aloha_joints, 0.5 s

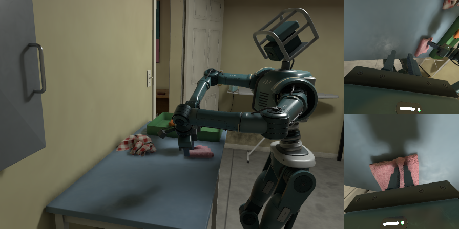R joints 95 18 -116 92 -79 55 -117, 450 -14 27, -3 21 -98, 8 -97 -21, 12. L joints 79 65 -79 84 -61 84 -163, 470 305 136, -9 -56 -82, 3 -83 56, 31. Torso joints 460. Base. Camera 459 1408 561, 6 -97 -25, -100 -7 2
[1.375, 1.130, -1.386, 1.467, -1.057, 1.467, -2.836, 0.29, 1.657, 0.322, -2.020, 1.599, -1.375, 0.963, -2.038, 0.11, 0.460, 0.000, 0.000, 0.000]

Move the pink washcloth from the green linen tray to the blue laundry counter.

[1.375, 1.129, -1.387, 1.467, -1.057, 1.467, -2.836, 0.29, 1.655, 0.380, -2.022, 1.617, -1.373, 0.965, -2.086, 0.22, 0.460, 0.000, 0.000, 0.000]
